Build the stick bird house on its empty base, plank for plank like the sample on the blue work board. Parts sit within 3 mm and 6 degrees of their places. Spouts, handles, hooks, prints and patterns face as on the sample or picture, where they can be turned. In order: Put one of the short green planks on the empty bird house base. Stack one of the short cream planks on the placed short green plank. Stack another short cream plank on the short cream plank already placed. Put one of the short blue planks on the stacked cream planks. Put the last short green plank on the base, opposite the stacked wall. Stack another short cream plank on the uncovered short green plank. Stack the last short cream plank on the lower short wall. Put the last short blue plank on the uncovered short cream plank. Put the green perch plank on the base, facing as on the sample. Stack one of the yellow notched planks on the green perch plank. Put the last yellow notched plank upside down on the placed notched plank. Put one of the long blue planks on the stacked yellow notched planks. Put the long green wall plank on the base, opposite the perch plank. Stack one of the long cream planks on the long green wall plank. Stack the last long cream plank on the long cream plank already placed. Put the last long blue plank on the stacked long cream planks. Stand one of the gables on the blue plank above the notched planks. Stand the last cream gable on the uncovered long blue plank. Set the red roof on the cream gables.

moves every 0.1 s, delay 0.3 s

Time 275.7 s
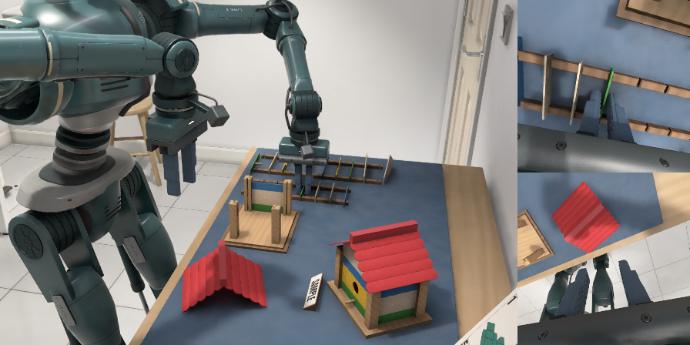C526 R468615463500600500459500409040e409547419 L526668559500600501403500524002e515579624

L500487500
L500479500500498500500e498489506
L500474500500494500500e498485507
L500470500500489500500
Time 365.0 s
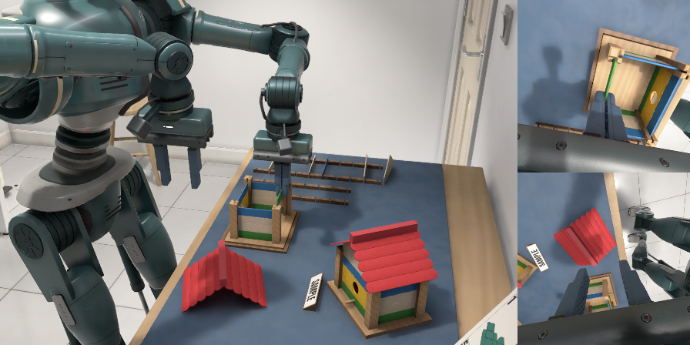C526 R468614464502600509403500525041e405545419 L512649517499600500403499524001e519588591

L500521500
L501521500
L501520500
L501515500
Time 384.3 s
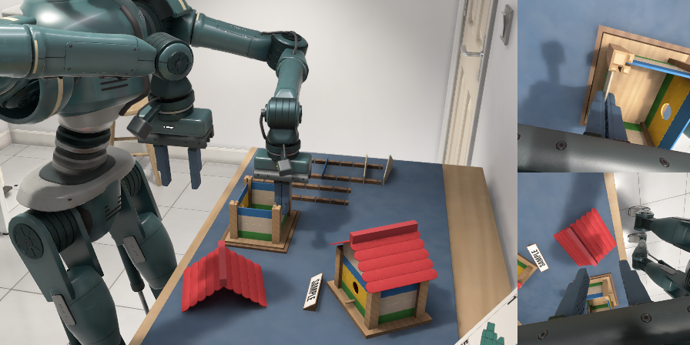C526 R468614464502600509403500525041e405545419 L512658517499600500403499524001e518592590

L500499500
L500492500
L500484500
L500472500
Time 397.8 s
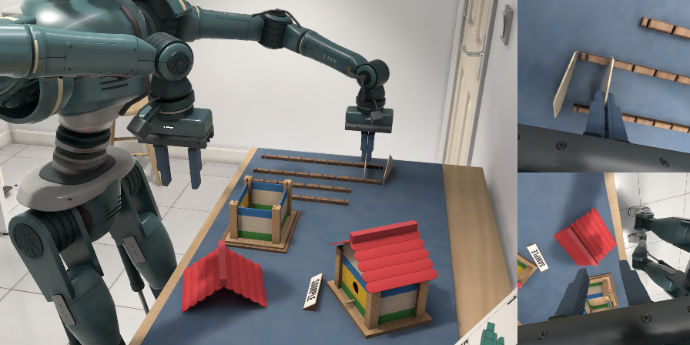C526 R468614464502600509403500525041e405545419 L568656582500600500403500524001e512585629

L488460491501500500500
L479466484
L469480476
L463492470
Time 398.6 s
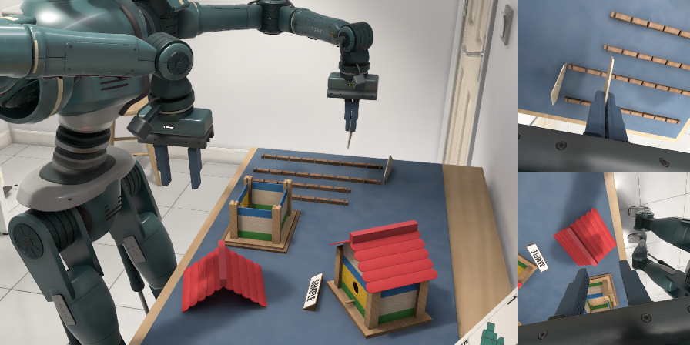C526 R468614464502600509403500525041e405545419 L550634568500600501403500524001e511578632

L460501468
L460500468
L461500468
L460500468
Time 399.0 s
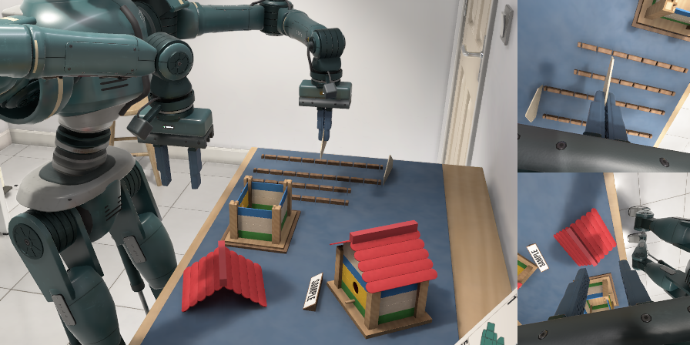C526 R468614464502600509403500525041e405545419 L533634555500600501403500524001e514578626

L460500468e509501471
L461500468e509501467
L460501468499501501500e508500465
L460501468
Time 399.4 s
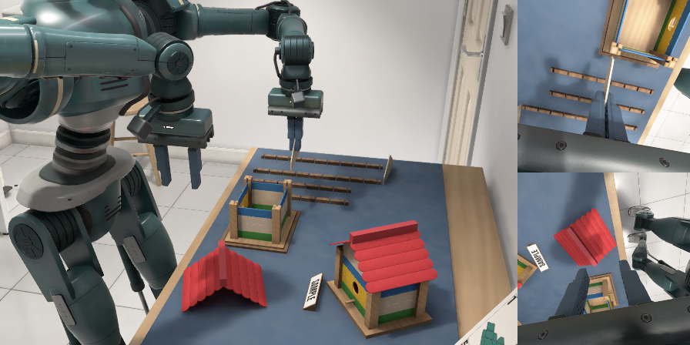C526 R468614464502600509403500525041e405545419 L516634541500600501403500524001e517579616

L461499468
L465502472
L473505478
L483508486
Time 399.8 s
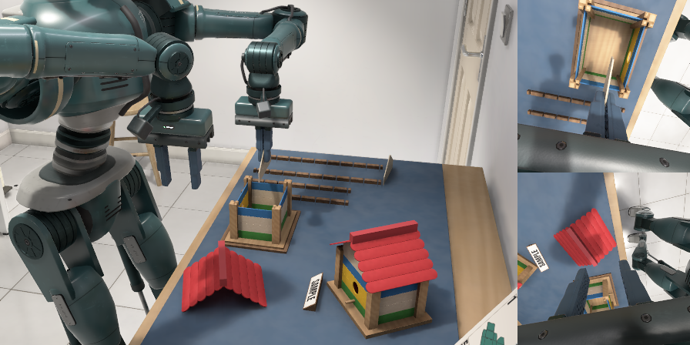C526 R468614464502600509403500525041e405545419 L499634528500600500403499525001e520580599

L493510494
L498508499
L500504500
hold
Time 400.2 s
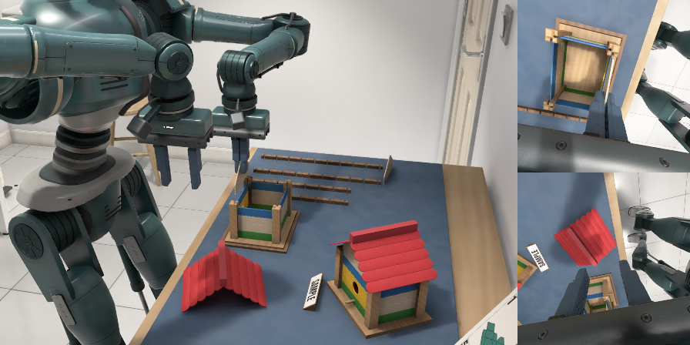C526 R468614464502600509403500525041e405545419 L491637521500600501403499525001e520582590

hold
hold
L500502500500499500500
L500504499
L500505499
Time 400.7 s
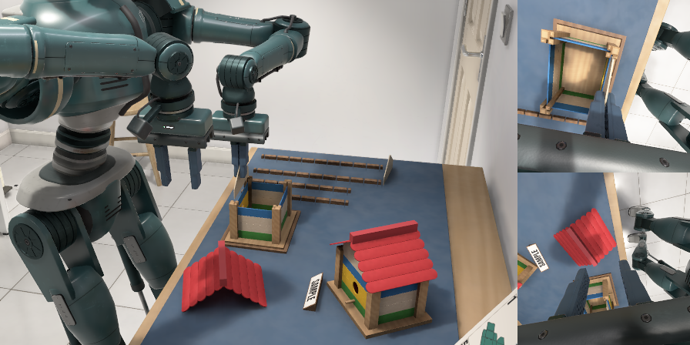C526 R468614464502600509403500525041e405545419 L490638521499600500403499525001e520583590

L500506500
L500507500
L500507500
L500504500
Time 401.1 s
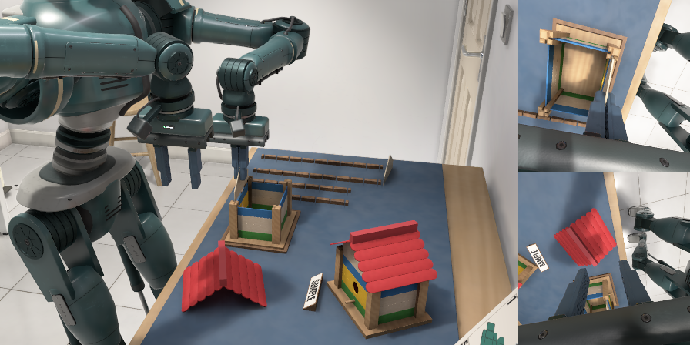C526 R468614464502600509403500525041e405545419 L490640521499600500403499524001e520584590

hold
hold
hold
L500499500500500500515
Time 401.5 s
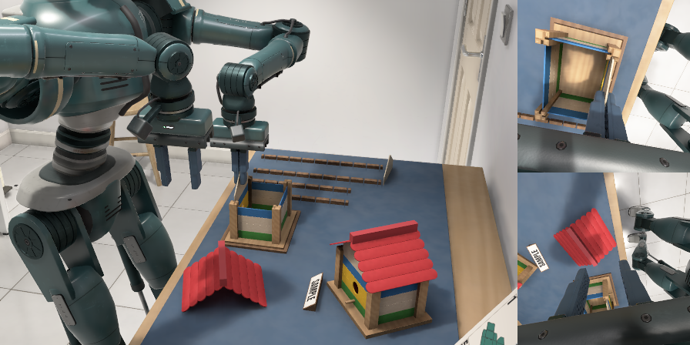C526 R468614464502600509403500525041e405545419 L490642521499600500403499524001e520585590

hold
L500500500
hold
L500496500
L500489500
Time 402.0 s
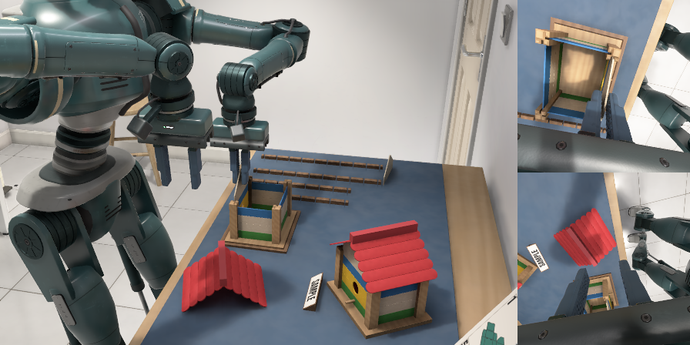C526 R468614464502600509403500525041e405545419 L490642521499600500403499524016e520585590

L501478501
L503468502
L513468508500500500511
L527478518501501500500
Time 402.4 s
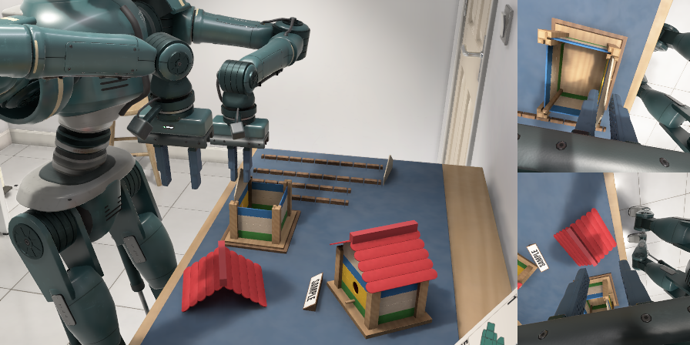C526 R468614464502600509403500525041e405545419 L490639521499600500403499524016e520582590

L538491525501502500500
L543498527500502500500
L543501528500502500500
L544502528500502500500
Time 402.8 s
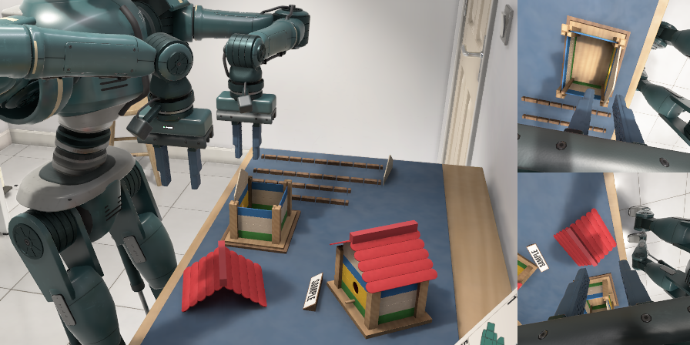C526 R468614464502600509403500525041e405545419 L498628526499600501403499525027e520577599

L544502527
L544502528500501500500
L544502528500502500500
L544502528500502499500
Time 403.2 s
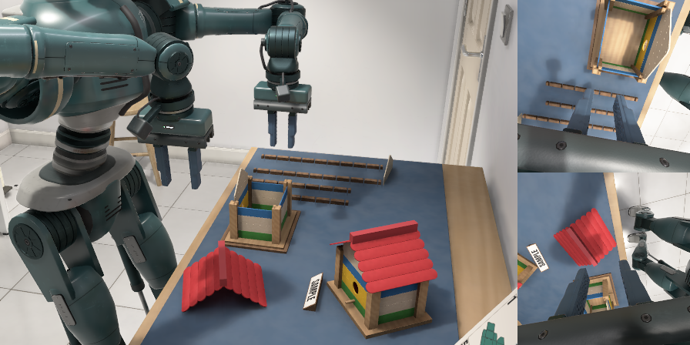C526 R468614464502600509403500525041e405545419 L517628538499600500404499528027e518577614

L543502528500502499500
L544501528
L544501528501502500500
L544502527
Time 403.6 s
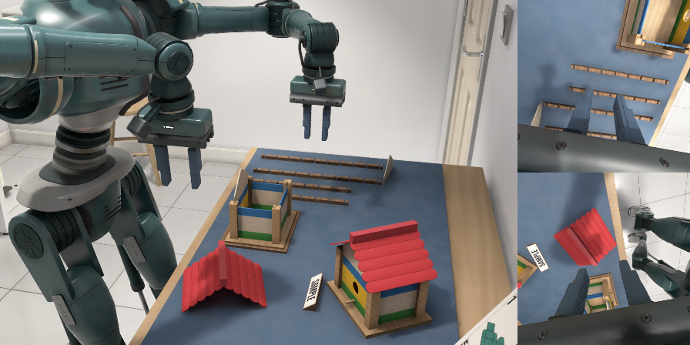C526 R468614464502600509403500525041e405545419 L536629550499600500405499530027e516577622

L544502528500502499500
L544502528500502499500e501496498
L543503528500502499500
L543504527500502499500
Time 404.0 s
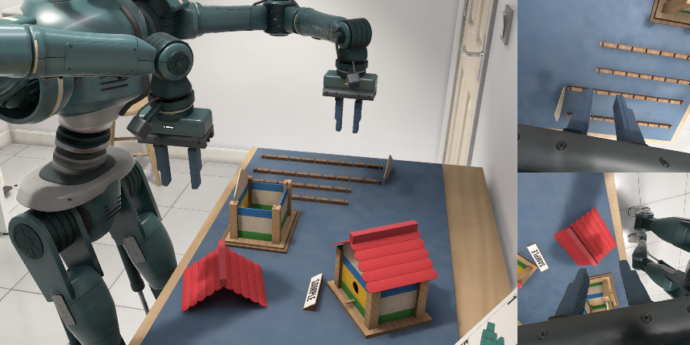C526 R468614464502600509403500525041e405545419 L555630561499600500405499532027e515577624

L538512523500502500500
L529525517500502500500
L518536510500502499500
L507541504500502499500
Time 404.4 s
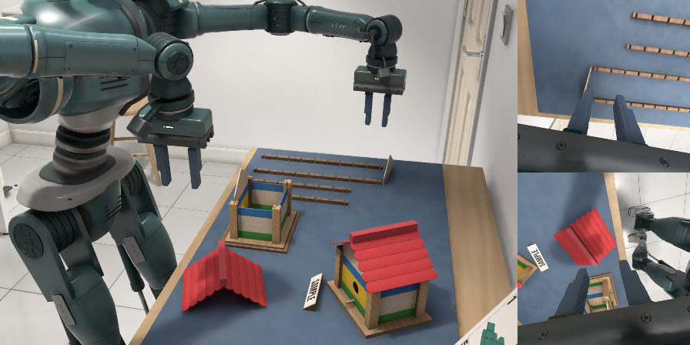C526 R468614464502600509403500525041e405545419 L574631573500600500406500535027e517577619

L502536501
L500527499
L500515499
L500507500
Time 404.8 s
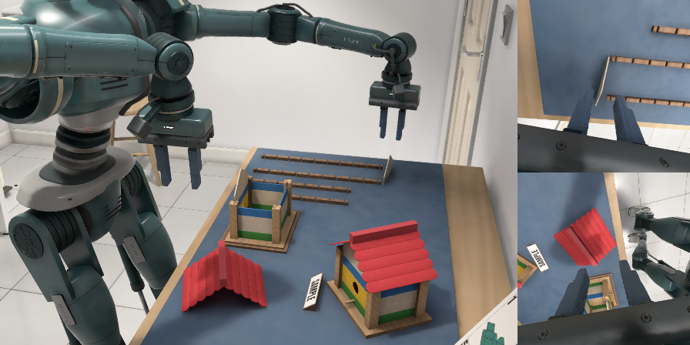C526 R468614464502600509403500525041e405545419 L580646577499600500407500538027e517584615

L500501500500501500500
hold
hold
L502503504500501499493
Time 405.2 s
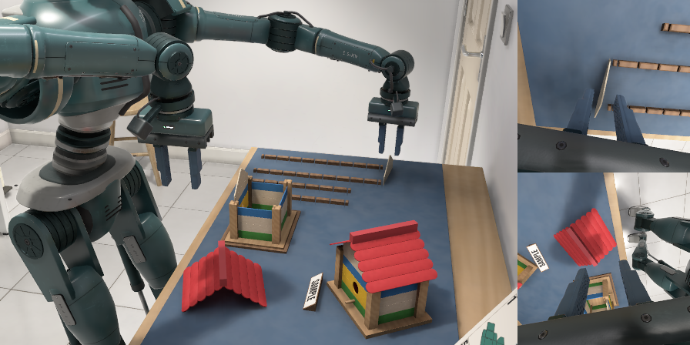C526 R468614464502600509403500525041e405545419 L581652577500600500407500538027e517585615

L503507508
L502512507500501500500
L501514503
L500515500
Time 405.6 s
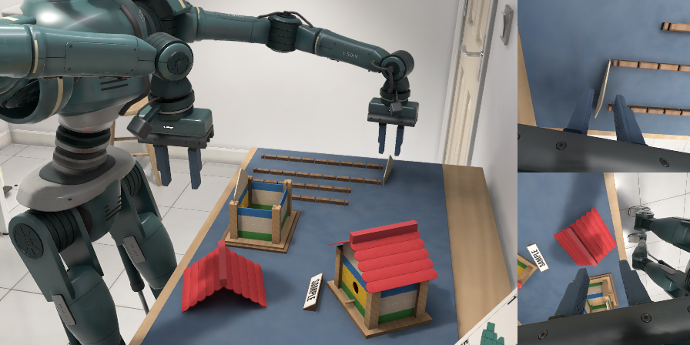C526 R468614464502600509403500525041e405545419 L581653578501600500408501539021e517586615

L500514500
L500513500
L500510500
hold
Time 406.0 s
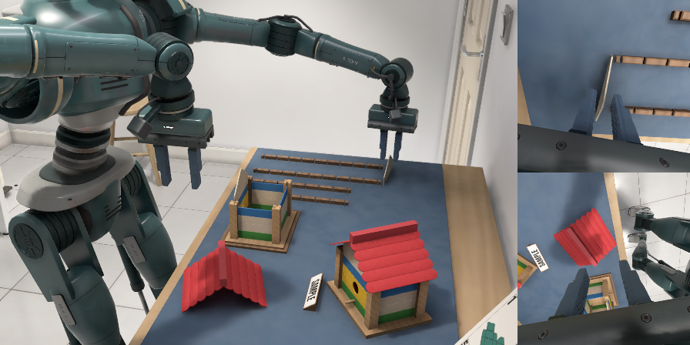C526 R468614464502600509403500525041e405545419 L581659579500600500408500540020e517589614

hold
L500500500500500500480
hold
hold
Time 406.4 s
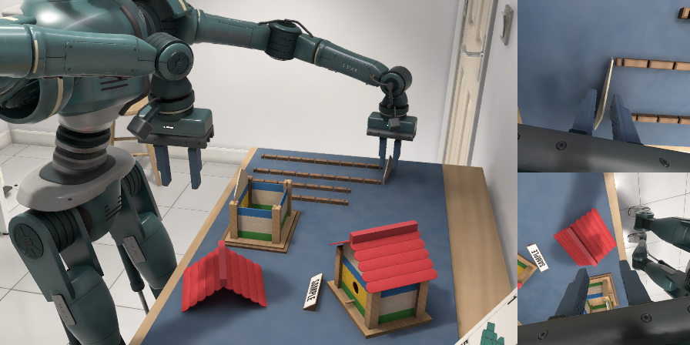C526 R468614464502600509403500525041e405545419 L581662579500600500408500540020e517590613

hold
hold
hold
L500499500
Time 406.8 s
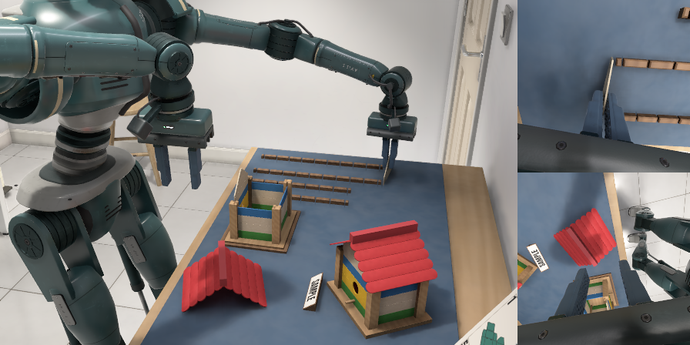C526 R468614464502600509403500525041e405545419 L581662579500600500408500540002e517590613

L500494500
L500486500
L500478500
L500470500
L499461499500499500500
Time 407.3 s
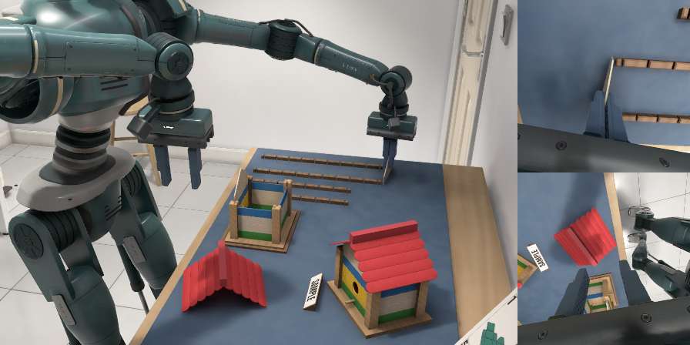C526 R468614464502600509403500525041e405545419 L581660579500600500408500540001e517589614

L496454496500498500500
L486458487500497500500
L476467478501497501500
L468482470501498501500
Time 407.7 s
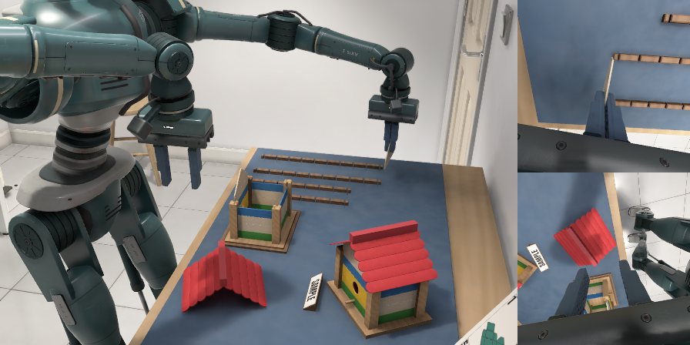C526 R468614464502600509403500525041e405545419 L581646579501600500408501539001e517582618

L464493466500498500500
L462499465500498500500
L462500465500498501500
L462501463499498501500e503499492
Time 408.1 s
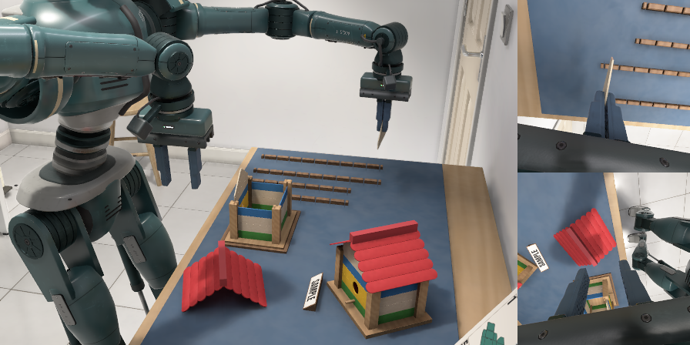C526 R468614464502600509403500525041e405545419 L570634569500600501407500536001e516579621

L462501464499497501500
L461500464
L461500464500498500500
L462500464500498500500
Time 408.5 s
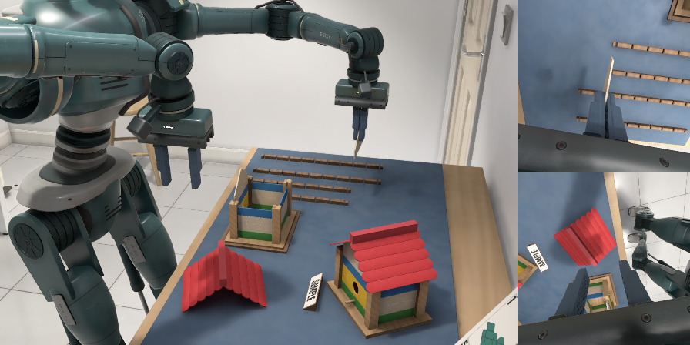C526 R468614464502600509403500525041e405545419 L553634554500600500405500533001e517579618

L462501464500498501500
L462500464500498501500
L462500464500497500500
L462500464
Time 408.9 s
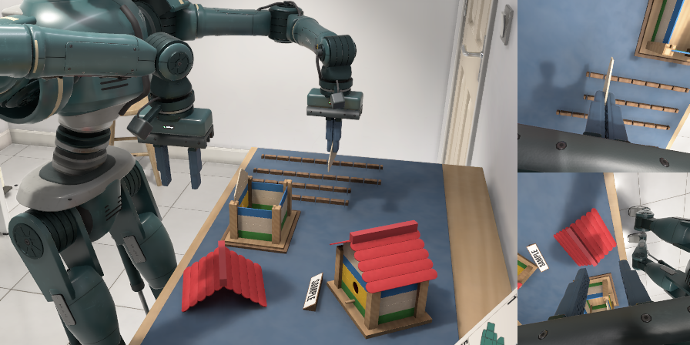C526 R468614464502600509403500525041e405545419 L537634539500600501404500530001e519580609

L464501466500498501500
L469503471499498501500
L477507479
L488509489500499500500
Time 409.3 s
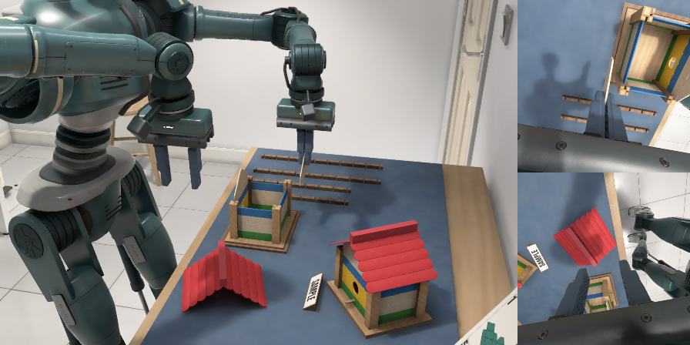C526 R468614464502600509403500525041e405545419 L520634523500600501404500526001e520581596

L496510496
hold
L500502500
L500500500
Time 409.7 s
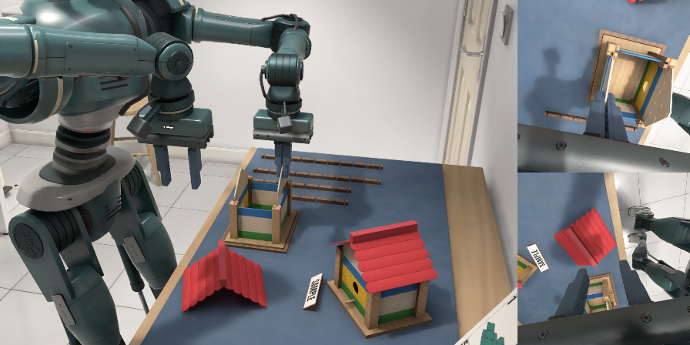C526 R468614464502600509403500525041e405545419 L512637516499600501403499524001e520583590

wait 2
L500502500
L500504500499501500500
L500506500
L500506500
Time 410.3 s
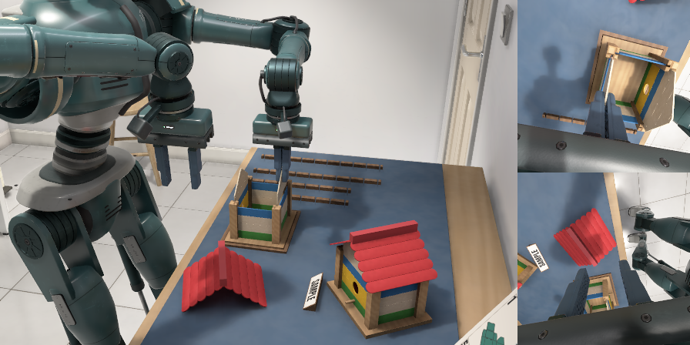C526 R468614464502600509403500525041e405545419 L512638516499600501403499524001e520584590

L500507500
L500509500
hold
hold
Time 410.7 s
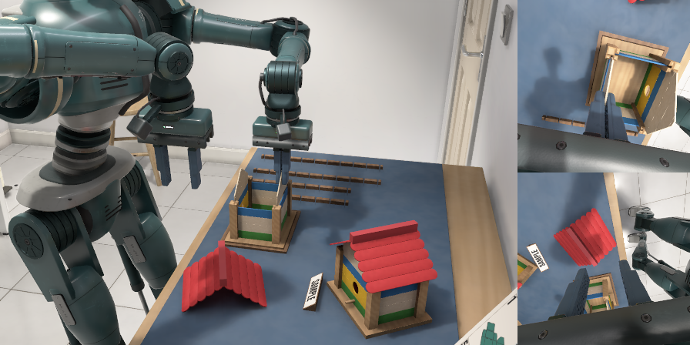C526 R468614464502600509403500525041e405545419 L512640516499600500403500525001e520584590

hold
hold
hold
hold
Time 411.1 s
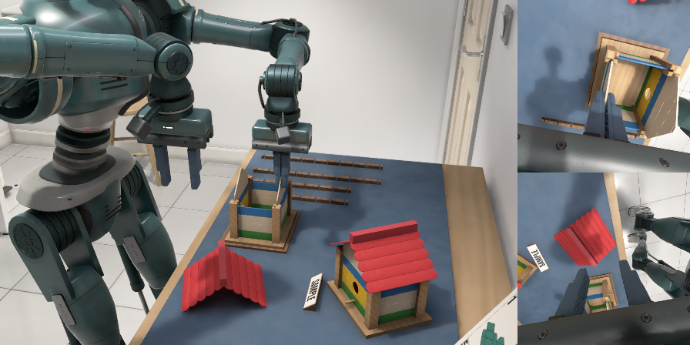C526 R468614464502600509403500525041e405545419 L511641515500600500403500525001e519585590

hold
L501503502
L500501500
L500500499
L500499499499500501500
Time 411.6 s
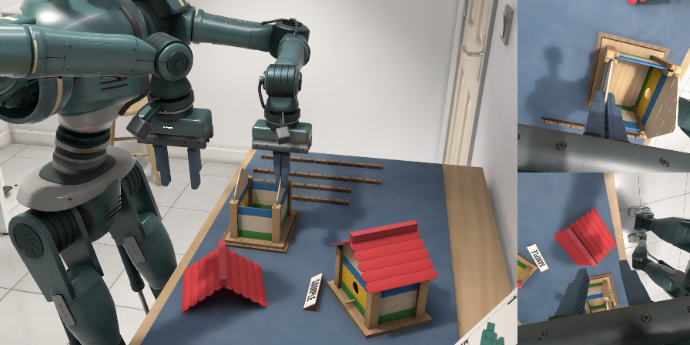C526 R468614464502600509403500525041e405545419 L512641515499600500403500525001e519585590

L500500500497500501500
L500502501495500501500
L500503501494500501500
L501503501495500501500
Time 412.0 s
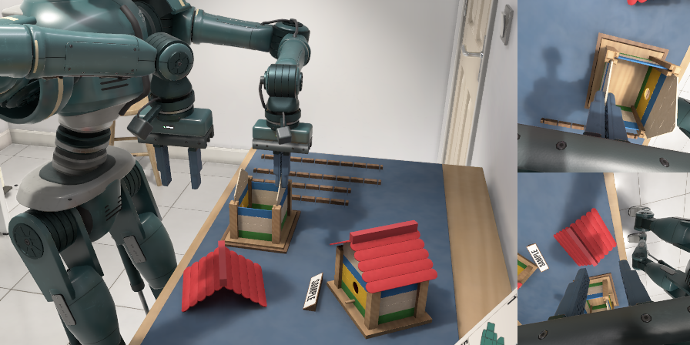C526 R468614464502600509403500525041e405545419 L511641515498600498403499525001e519585590

L500502501
hold
hold
L500501500500500500515
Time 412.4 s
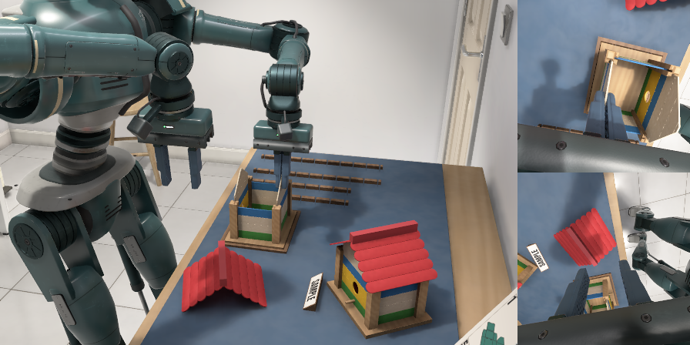C526 R468614464502600509403500525041e405545419 L512642515497600492403499525001e519587595

hold
hold
hold
R501500501500500500494 L500498500
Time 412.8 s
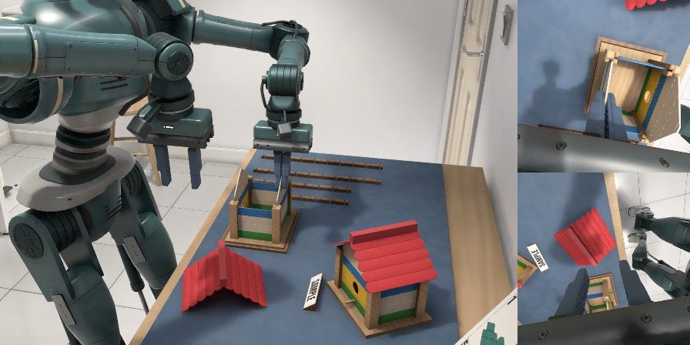C526 R468614464502600509403500525041e405545419 L511642515497600492403499525011e519587595

R505503504500499500500 L500493500
R510506508499497500500 L500485500
R519512514498494500500 L500474500e502485499
R526518518498492500500 L500465502500500500524e503479501
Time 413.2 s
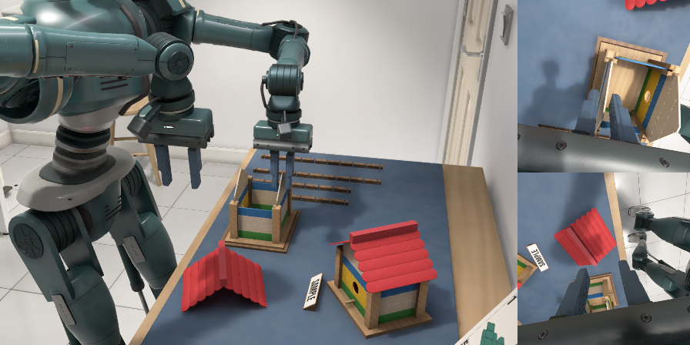C526 R469615465502600509403500525035e406545419 L511641515497600492403499525016e519586595

R527526519497490501500 L498461509
R523533517497490501500e543505515 L496464518
R515537512497490500500e535508512 L494473530
R508541506497490499500e526513508 L491483541
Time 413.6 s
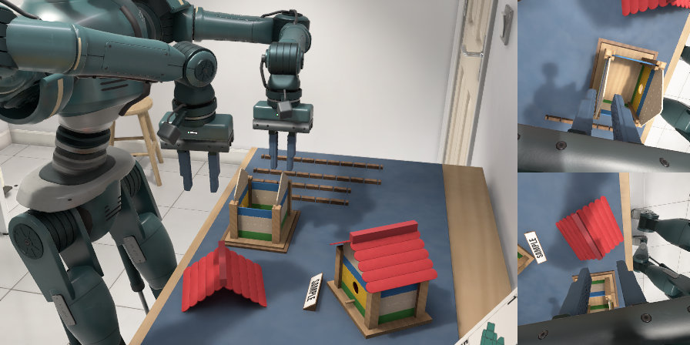C526 R478623471500600506401500514035e422544424 L511628517497600491403500525030e520579596

R503541501498491499500 L490491547
R501537500498493499500e514522500 L490494548
R500529499498495500500e509525497 L489496549
R501519499e505517498 L489496549
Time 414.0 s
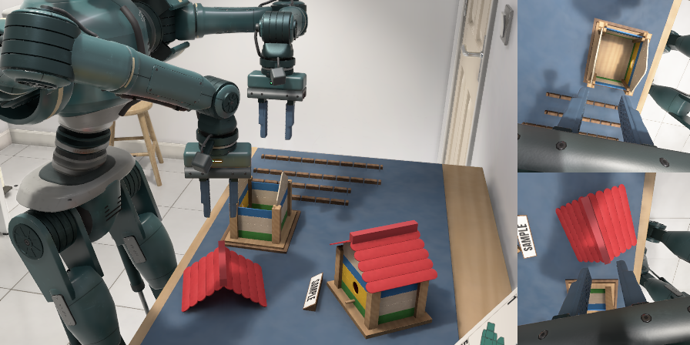C526 R483639475500600501400500499035e435549428 L508619533498600491403500525040e519575611

R500510499 L489496549
L490496549
L490496549
L490496548
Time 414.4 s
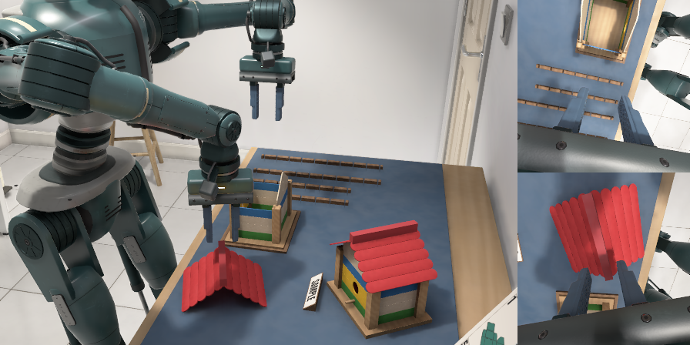C526 R483649474500600500400500494035e438557427 L504617554497600491403500525040e511574632

L492496545
L496497541
L499498531
L501499520
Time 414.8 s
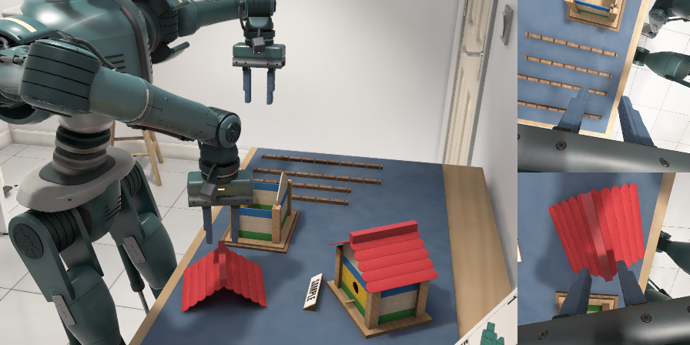C526 R483649474500600500400500495035e438557427 L500615574497600491403500525040e495573653

L501499509
hold
hold
hold
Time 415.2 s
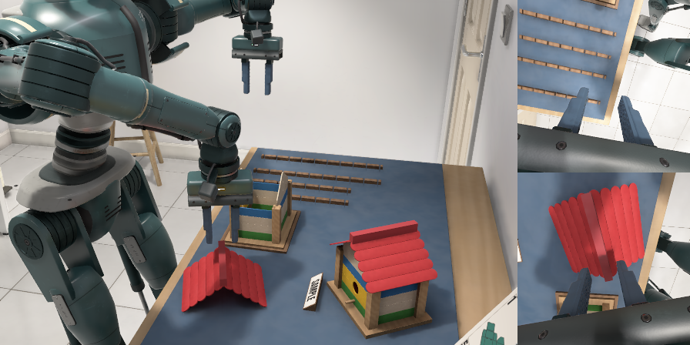C526 R483649474500600500400500495035e437557427 L500614584497600491403499525040e485573660

R500506499500499499494
R499512497
R499515497501499500500 L500500500
R500515499
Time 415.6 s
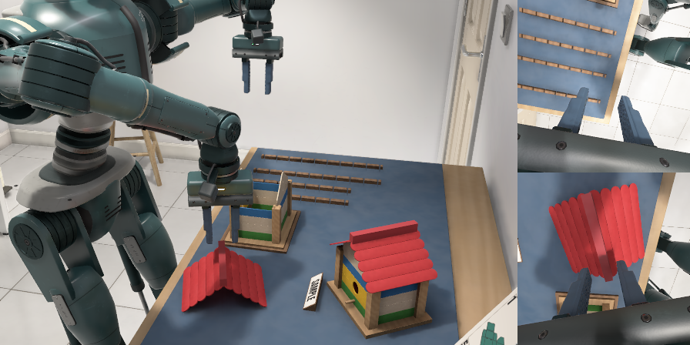C526 R483649474500600500400500494035e438557427 L500614584497600491403499525040e485573660

R500512499
R500509500e501508499
R500505500e500506499
Re500504499
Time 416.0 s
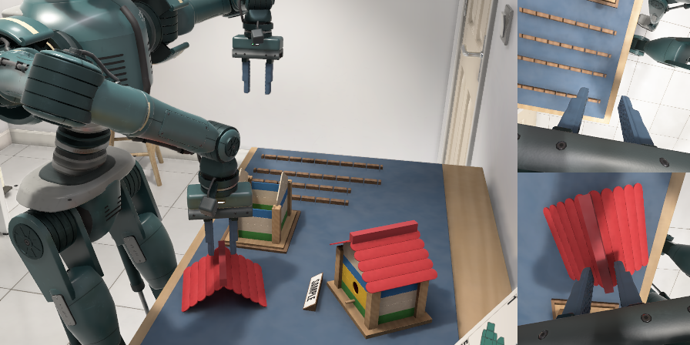C526 R482655473500600501400500493029e438561427 L500614584497600491403499525040e485573660

hold
R500500500500500500472
hold
hold
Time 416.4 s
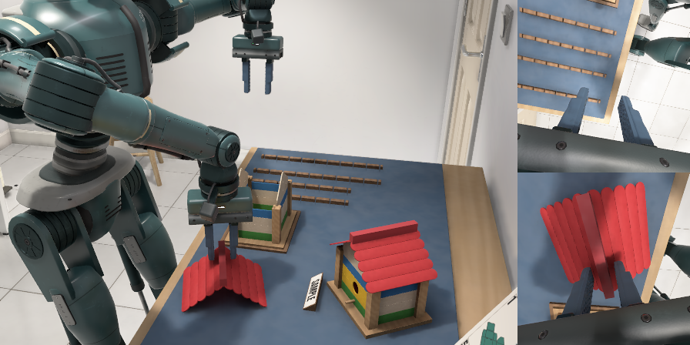C526 R482657473500600501400500493029e438562426 L500614584497600491403499525040e485572660

hold
hold
hold
R500496500
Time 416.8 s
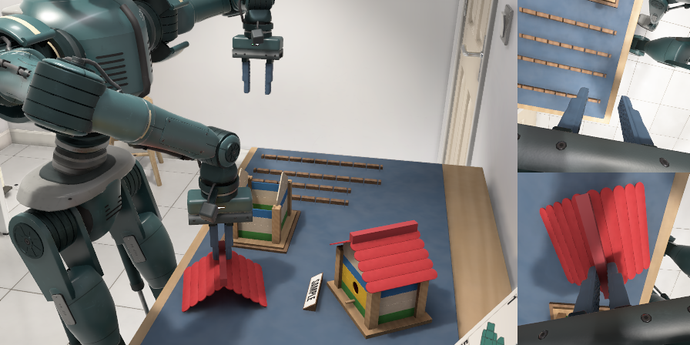C526 R482657473500600501400500493011e438562426 L500614584497600491403499525040e485572660

R500490500
R500483500500498500500
R499478501500495500500
R499472500500491500500
R500465500500486500500
